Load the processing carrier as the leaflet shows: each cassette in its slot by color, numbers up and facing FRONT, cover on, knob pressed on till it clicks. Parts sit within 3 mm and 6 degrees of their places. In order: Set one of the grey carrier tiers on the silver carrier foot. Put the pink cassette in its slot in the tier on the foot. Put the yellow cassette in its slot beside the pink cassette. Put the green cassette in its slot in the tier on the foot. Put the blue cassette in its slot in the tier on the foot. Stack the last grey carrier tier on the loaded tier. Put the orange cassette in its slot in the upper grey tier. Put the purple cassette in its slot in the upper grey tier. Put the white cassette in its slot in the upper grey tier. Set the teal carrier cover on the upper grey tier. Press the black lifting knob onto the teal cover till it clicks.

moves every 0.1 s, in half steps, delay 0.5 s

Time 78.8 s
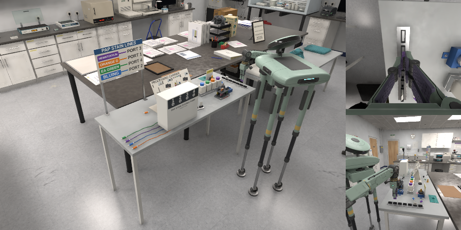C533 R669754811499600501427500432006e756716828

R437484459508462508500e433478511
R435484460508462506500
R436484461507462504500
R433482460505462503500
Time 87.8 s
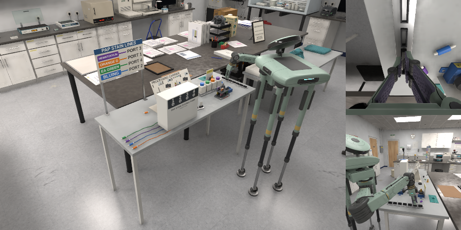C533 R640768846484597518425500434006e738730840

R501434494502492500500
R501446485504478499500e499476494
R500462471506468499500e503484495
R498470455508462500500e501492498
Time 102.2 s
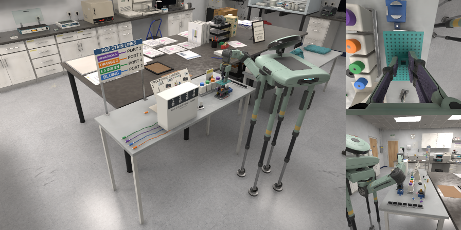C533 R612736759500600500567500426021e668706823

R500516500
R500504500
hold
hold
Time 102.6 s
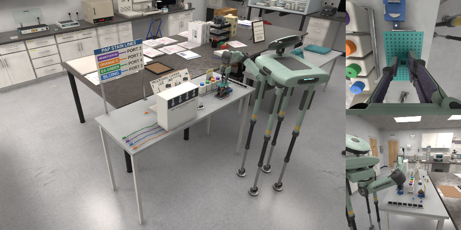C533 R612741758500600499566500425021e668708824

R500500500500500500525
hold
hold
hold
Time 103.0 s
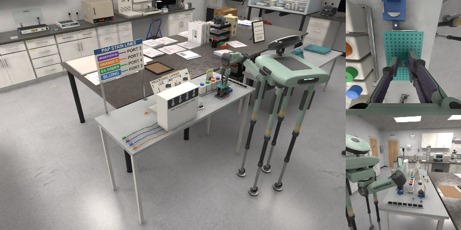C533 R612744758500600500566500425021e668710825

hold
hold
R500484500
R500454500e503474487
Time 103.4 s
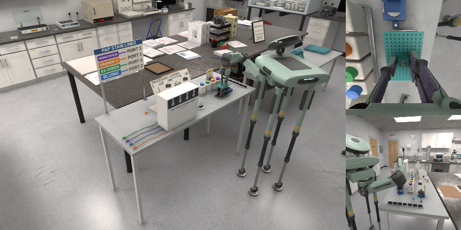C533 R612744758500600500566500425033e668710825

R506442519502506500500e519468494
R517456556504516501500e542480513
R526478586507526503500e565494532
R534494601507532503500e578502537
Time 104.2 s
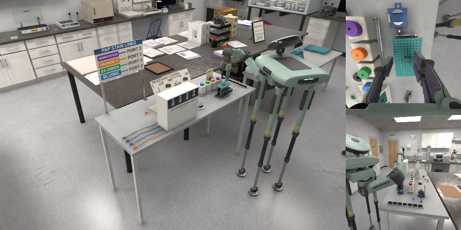C533 R614734766499600501560502420047e672705825

R548508602509534504500e586516519
R550508599507534504500e589510512
R549508597508534506500e602490497
R554510598508536506500e603490491
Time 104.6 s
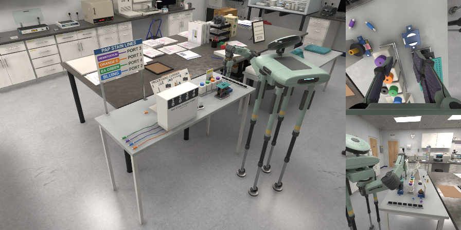C533 R622734788497600507539508408047e690707833

R557510596508536508500e592506491
R556510592508534508500e581520496
R560512591506534509500e578522492
R561512588506534509500e579518486
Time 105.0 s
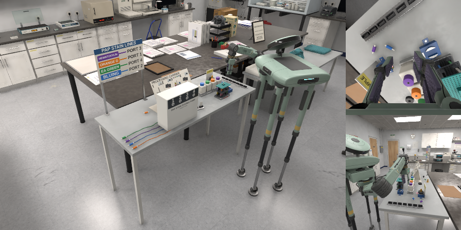C533 R632736810495599513514514402047e708710837

R565512588507536511500e585498468
R569512587507536511500e586498464
R572512582507536511500e577510468
R576514581507536513500
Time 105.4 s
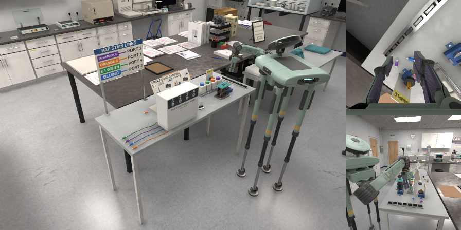C533 R644738831493598520487519403047e729711836

R579514576507534513500
R582514571505536513500
R585514567505536513500e564530465
R591516563505534513500e563530461
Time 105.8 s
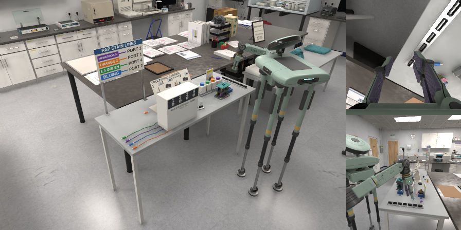C533 R659741849492596526461521410047e747713831

R582514551505530513500e552530466
R571512539504526509500e544528469
R547508524503516505500e530516477
R521502510e512504489
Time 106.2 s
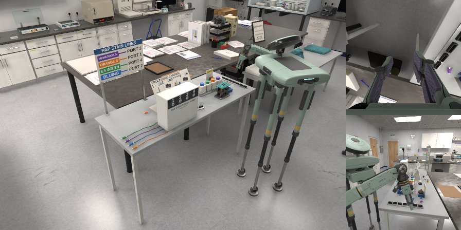C533 R676744865490594532437518425047e761720825

R504500501500502500500
hold
hold
B498500500
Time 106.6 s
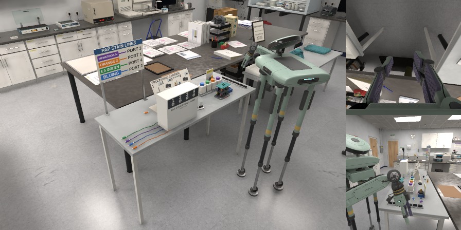C533 R692747875489592537421514440047e773726818

B496501498
B493502496
B489503493
B484503491
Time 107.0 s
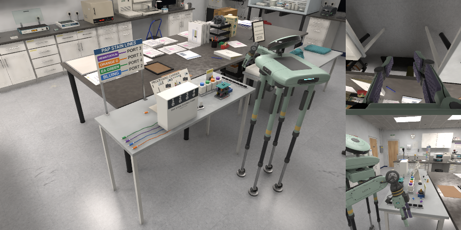C533 R693747876489592537420514441047e775727817

B480504489
B477505487
B473507485
B469508482
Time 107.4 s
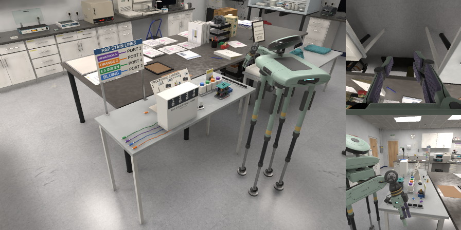C533 R695747874489592537420514442047e775727815

B466508481
B463509479
B459510476
B456511474
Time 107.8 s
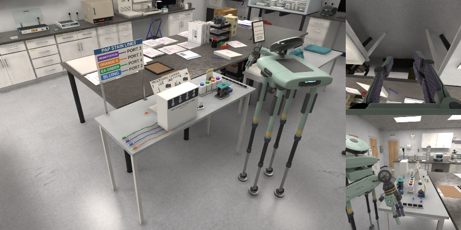C533 R701747866491592537418514445047e778727805

B452512473
B449513471
B446514469
B444514467
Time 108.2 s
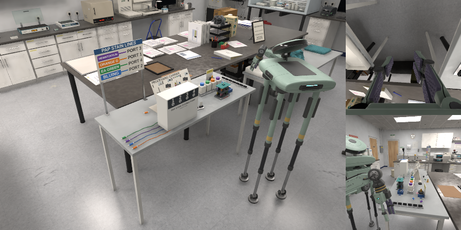C533 R710747852493592538415514450047e784727787

B442515467
B439516465
B438516464
B435517463
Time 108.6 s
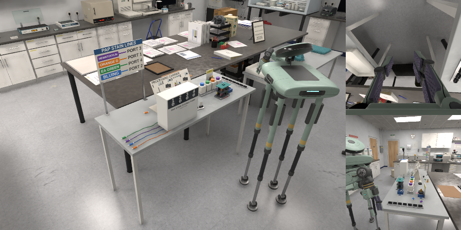C533 R722747827496592538410514458047e790727753

R500502502 B432518461
B432518461
B431518460
B430518459
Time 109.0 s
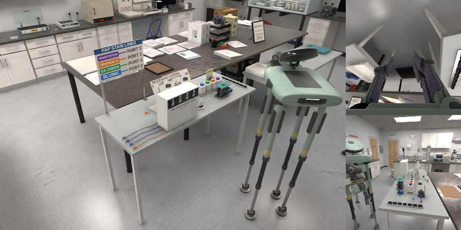C533 R733747800500592539406514468047e793727720

B427519458
B427519459
B425520457
B425520457
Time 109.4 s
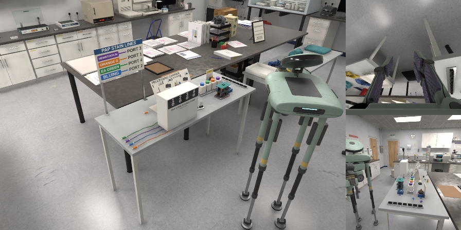C533 R742747772504592538404514477047e793727690

B427520458
B427520458
B426520456
B427519457
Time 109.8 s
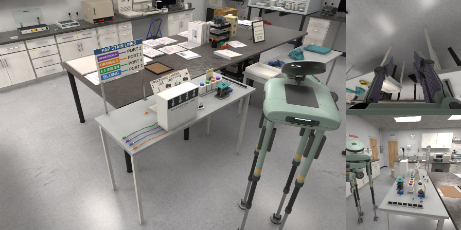C533 R748748737509592537402514490047e789727650

B425519457
B427519459
B429519460
B429519459
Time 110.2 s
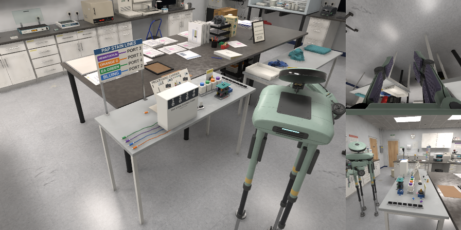C533 R749747701514592536401514502047e779727609

B430519459
B432518461
B433517461
B436516463
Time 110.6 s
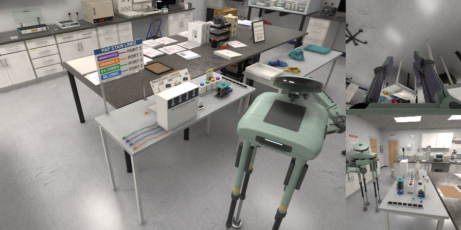C533 R746747665518592534402514515047e764727570

B439516465
B440516466
B442515467
B446513469
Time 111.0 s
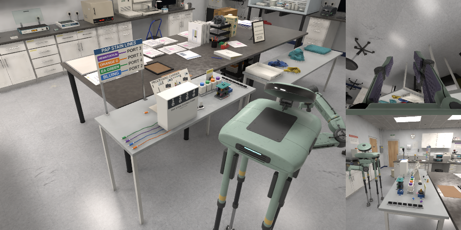C533 R740747632522592532405514526047e746727535

B449513470
B451512472
B455511474
B457511475
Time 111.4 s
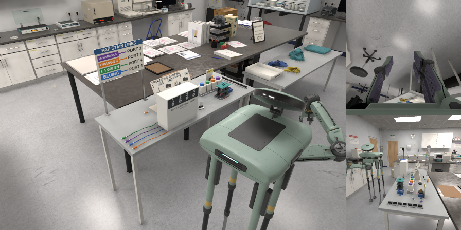C533 R730747603525592529408514536047e726727506

B461510477
B465509480
B468508482
B471507484
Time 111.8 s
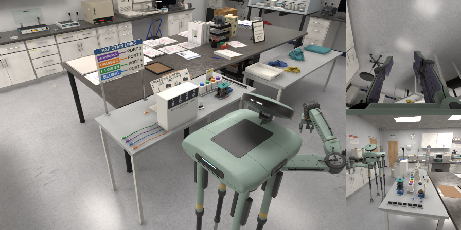C533 R720747581528592527411514544047e707727484

B475505486
B480504488
B483504490
B487503492
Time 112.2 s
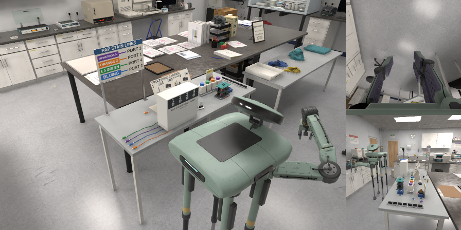C533 R712747564529592525414514550047e691727468

B491502495
B495501497
hold
B497501498
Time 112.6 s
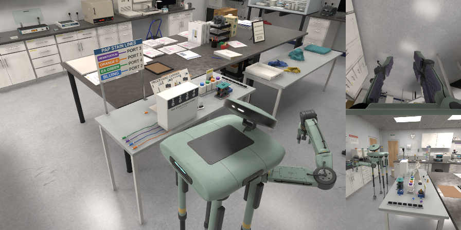C533 R706747554530592524417514553047e680727458

B493502497
B489503494
B485503491
B481504489
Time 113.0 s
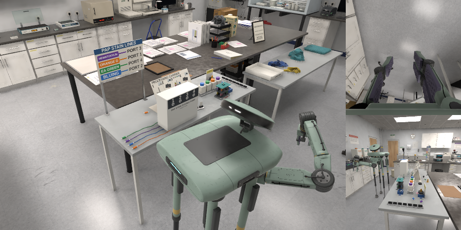C533 R704747551531592523417514554047e676727454

B477505487
B473507484
B469508482
B466508481
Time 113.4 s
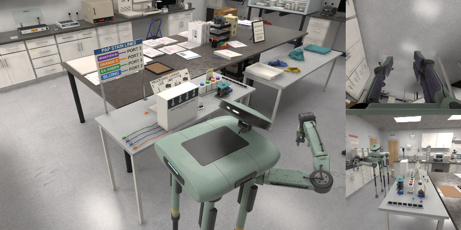C533 R702747548531592523418514555047e674727452

B464509479
B460510476
B456511474
B453512473
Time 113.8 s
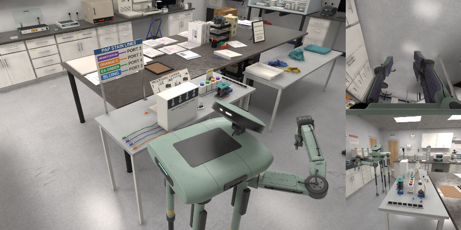C533 R695747538532592521420514559047e664727444

B450513471
B447514469
B445514467
B442515466
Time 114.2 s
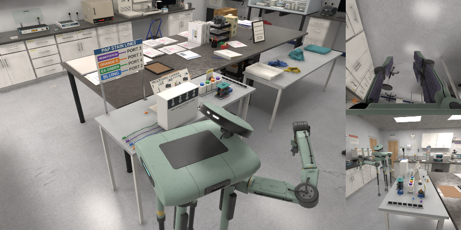C533 R684748523533592519424514564047e647727432

B439516464
B437517463
B434517462
B434517462
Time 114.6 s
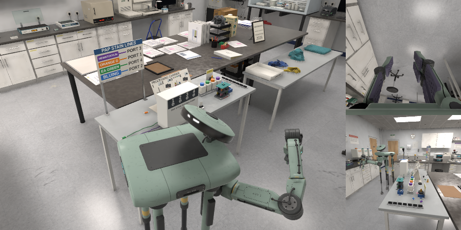C533 R667747505535592516430514570047e623727418

B431518459
B431519459
B430519459
B428520457
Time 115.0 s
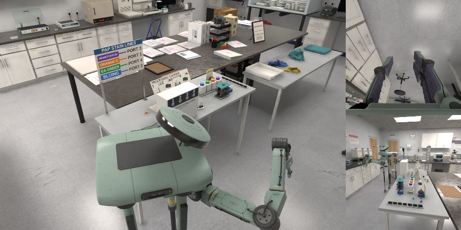C533 R644747484536592512438514578047e592727403

B426520456
B427519457
B427519458
B426520457
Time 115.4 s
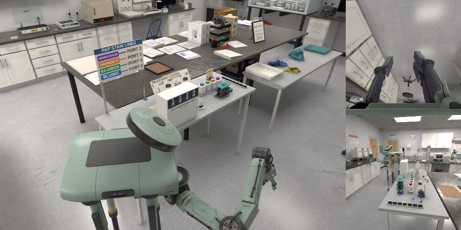C533 R617747465538592508448514584047e556727390

B425521456
B426520456
B425520456
B427519457
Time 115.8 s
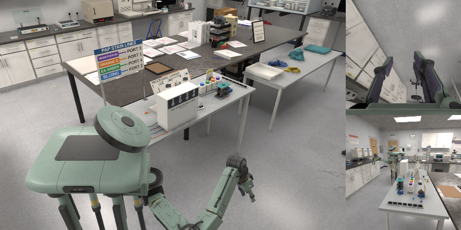C533 R585747447538592503460514590047e515727381

B427520457
B428520457
B429519458
B430518459
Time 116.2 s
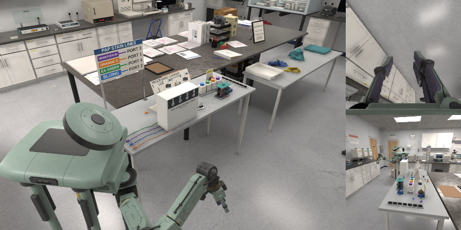C533 R551747434538592498472514595047e472727378

B431518460
B435517462
B438516463
B438516464
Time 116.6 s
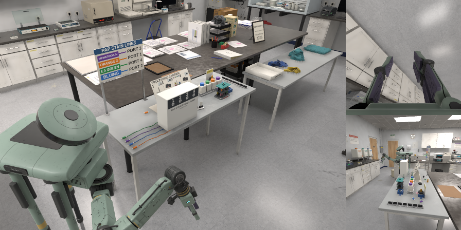C533 R516747426538592493484514598047e432727380

B441515466
B442515466
B446514468
B449513470
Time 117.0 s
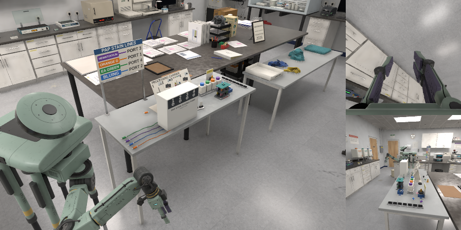C533 R483747422537592489496514599047e393727387

B452512472
B455512474
B459511476
B462510478
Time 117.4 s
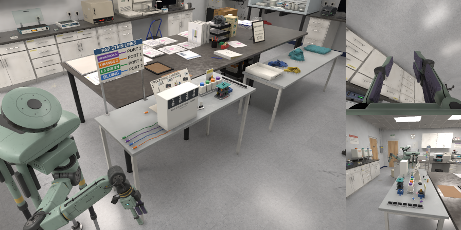C533 R454747422536592485506514599047e361727396

B465508479
B468507481
B473506484
B476506486
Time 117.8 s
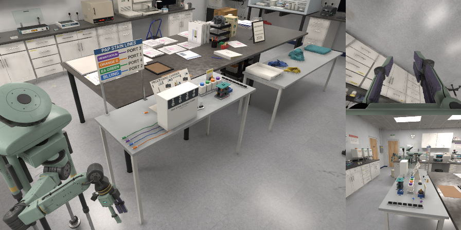C533 R431747424534592482514514598047e335727406

B480505489
B484504491
B488503493
B492502495
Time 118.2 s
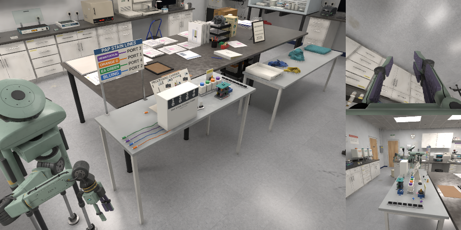C533 R415747426533592480520514597047e317727415

hold
hold
hold
hold
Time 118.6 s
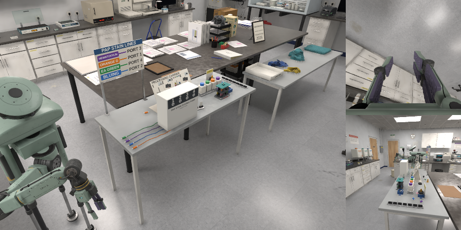C533 R406747429532592479523514596047e307727421

hold
hold
B499503505
B498507513
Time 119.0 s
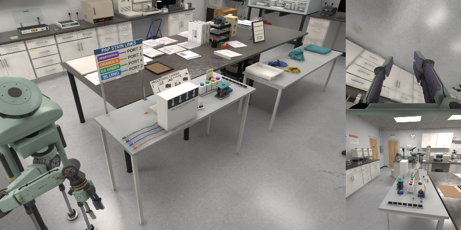C533 R405747429532592479523514596047e304727422

B497511522
B496515530
B495520538
B493524545
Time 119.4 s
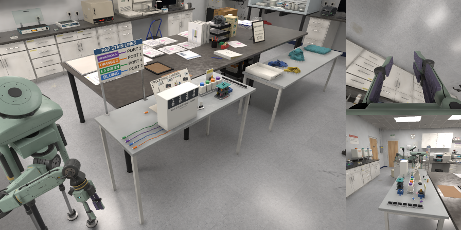C533 R405747429532592479523514596047e304727422

B492527552
B490530560
B490533564
B489535569
